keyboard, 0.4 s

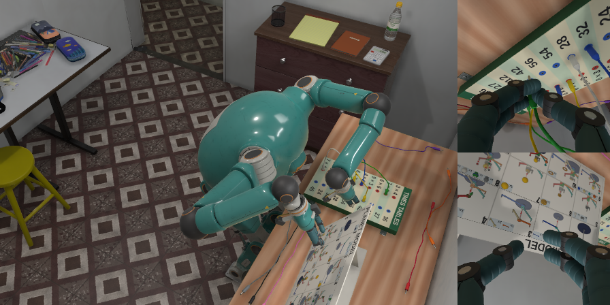R 267 1113 740, 50 86 -3, -1 5 100, 22, tips 0 -20 145, 12 19 146, -12 19 146. L 453 1314 1047, 42 84 36, -39 -20 90, 0, tips 0 7 144, 12 0 145, -12 -11 147. Base. Camera 2193, 0 72 69, 100 0 0

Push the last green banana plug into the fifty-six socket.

R> x1 L> d33 f29 w50 thumb 0 -7 -5 index 0 5 -4 middle 0 5 -4
